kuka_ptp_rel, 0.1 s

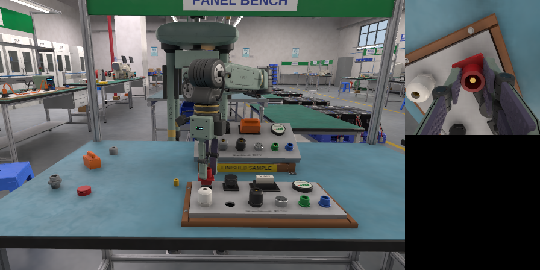R joints -45 98 86 82 83 95 76, 809 32 77, 0 0 -100, -91 42 0, 26. Torso joints 598. Base. Camera 1429 16 336, -97 1 -26, 1 100 1

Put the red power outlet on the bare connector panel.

PTP_REL {A1 -0.03, A2 -0.05, A3 -0.03, A4 -0.04, A5 -0.03, A6 -0.12, A7 -0.42}
GRIP(0.2)
